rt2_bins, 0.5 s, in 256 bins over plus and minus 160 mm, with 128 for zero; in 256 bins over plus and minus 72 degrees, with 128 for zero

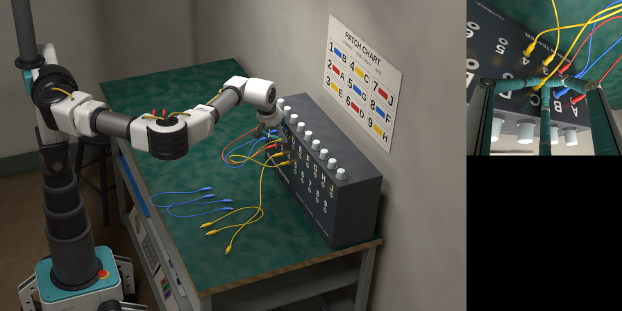R 705 -245 201, 38 33 -86, -19 94 28, 4, tips 0 -13 197, 5 5 197, -3 4 198. Base. Camera -79 -1931 1489, 28 76 -59, 94 -35 0

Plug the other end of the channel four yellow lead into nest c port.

0 123 128 128 128 128 128 240 128 112 133 146 139 136 110 142 137 128 128 128
